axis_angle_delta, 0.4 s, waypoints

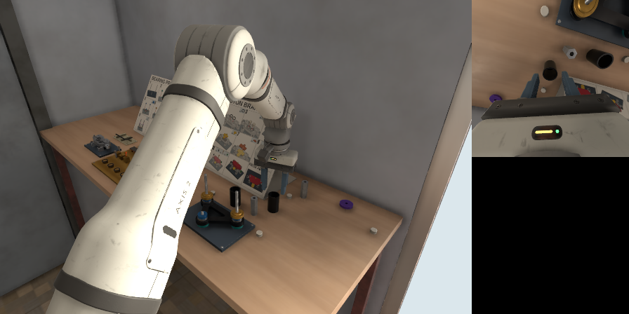R 674 157 83, -1 0 -100, -26 97 1, 46. Base. Camera 46 -217 571, 68 56 -47, 63 -78 -1

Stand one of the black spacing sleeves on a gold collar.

position: 0.2 0.0 -3.8; rotation: -0.31 -0.84 0.45 0.9
base: 0.0 0.0 0.0
